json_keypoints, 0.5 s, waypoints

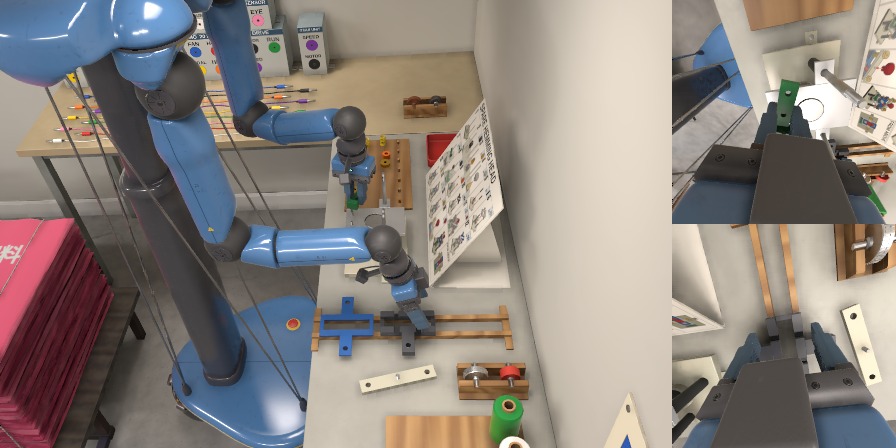R 492 -233 76, 34 0 -94, 0 -100 0, 74. L 345 57 154, 0 1 -100, 94 -34 0, 22. Base. Camera 453 -1087 1175, -10 71 -69, 99 6 -9
{"right": {"points": [451.4, -232.8, 188.4, 491.9, -185.8, 75.5, 492.2, -279.7, 75.5]}, "left": {"points": [344.7, 56.4, 274.4, 364.3, 50.0, 154.4, 325.0, 64.3, 154.5]}, "base": [0.0, 0.0, 0.000]}

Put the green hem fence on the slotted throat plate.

{"right": {"points": [451.2, -232.8, 188.5, 491.8, -185.8, 75.6, 492.0, -279.7, 75.6]}, "left": {"points": [330.6, 15.4, 266.8, 345.3, 15.9, 146.7, 315.6, 15.9, 146.8]}, "base": [0.2, 0.0, 0.000]}
